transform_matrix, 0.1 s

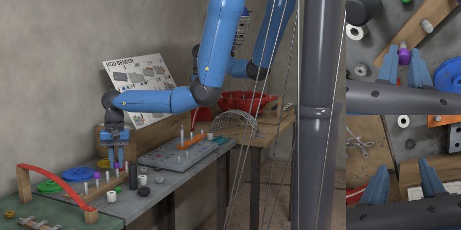R 502 -288 181, 0 0 -100, -10 99 0, 48. L 450 329 70, 0 0 -100, 81 59 0, 20. Base. Camera -472 1233 546, 58 -78 -23, -80 -59 -2
right matrix: -0.995 -0.104 0.002 0.502 -0.104 0.995 -0.004 -0.288 -0.001 -0.004 -1.000 0.181; gripper: 0.048
left matrix: -0.590 0.807 -0.001 0.450 0.807 0.590 -0.003 0.329 -0.002 -0.002 -1.000 0.070; gripper: 0.020
base: 0.000 0.000 0.000

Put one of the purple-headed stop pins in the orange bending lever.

left matrix: -0.590 0.807 -0.001 0.450 0.807 0.590 -0.003 0.329 -0.002 -0.002 -1.000 0.081; gripper: 0.000
